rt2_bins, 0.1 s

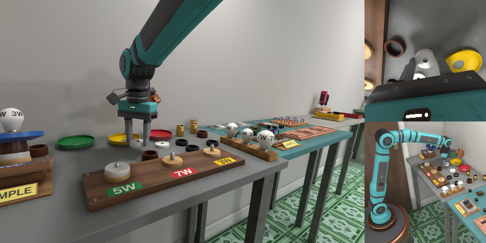R 759 79 795, 0 0 -100, 78 63 0, 50. Camera 226 237 978, 84 -50 -21, -50 -87 5

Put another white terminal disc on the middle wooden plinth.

0 111 123 135 128 128 135 153
